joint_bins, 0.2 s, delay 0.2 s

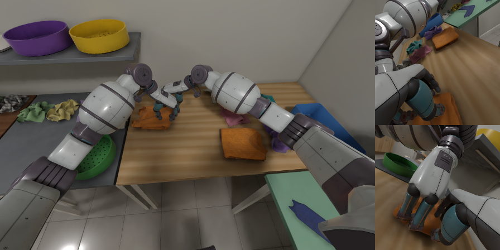R joints 72 36 -51 87 83 -55 -36, 792 -70 61, 9 20 -98, 39 89 22, 33, tips 22 31 153, 30 85 154, 6 85 154. L joints 74 19 -50 89 69 -89 -45, 706 -33 64, 3 16 -99, 11 98 17, 34, tips 22 -31 153, 30 -85 155, 6 -85 155. Torso joints 465. Base. Head -14 51. Camera 197 -19 618, 61 -15 -78, -24 -97 0

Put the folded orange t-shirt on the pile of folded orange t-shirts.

128 132 128 128 133 128 125 72 128 128 128 128 128 128 128 128 128 129 124 127 126 126 128 130 73 128 128 128 128 128 128 128 128 128 127 129 138 128 128 128
